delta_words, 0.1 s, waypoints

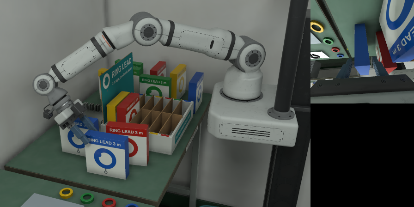R -215 639 1095, 63 75 -20, 30 0 95, 54. Base. Camera 772, 0 43 90, 100 -1 0

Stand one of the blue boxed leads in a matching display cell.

R down 4 tipaway 0 B500500500
